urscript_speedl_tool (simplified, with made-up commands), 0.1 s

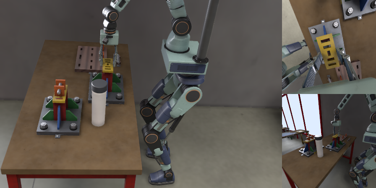R -92 911 1610, 0 100 -1, -100 0 -9, 57. Base. Camera 1839, 6 56 82, 99 -10 0

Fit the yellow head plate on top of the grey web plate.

speedl(in_tool([0.000, 0.001, 0.008, 0.00, 0.00, 0.00]), a=5)
rq_move(170)
set_base([0.000, 0.000, 0.00])
